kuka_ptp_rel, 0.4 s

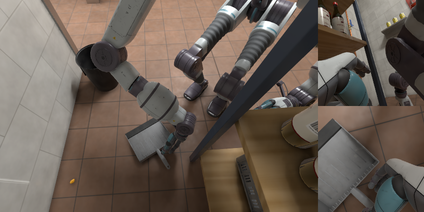R joints 90 17 -116 95 18 -68 -65, 517 39 91, 80 -5 -60, -59 11 -80, 52, tips 21 22 153, 30 94 155, 6 95 154. L joints -30 26 5 115 0 54 25, 204 254 347, 67 -48 -57, -62 5 -78, 119, tips 21 14 152, 30 -130 154, 6 -130 154. Torso joints 87. Camera 703 155 978, -37 -33 -87, -66 75 -1

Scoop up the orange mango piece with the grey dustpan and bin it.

R: PTP_REL {A1 -0.80, A2 -2.03, A3 -0.43, A4 -2.44, A5 0.56, A6 -1.77, A7 -0.75}
R: GRIP(52.2)
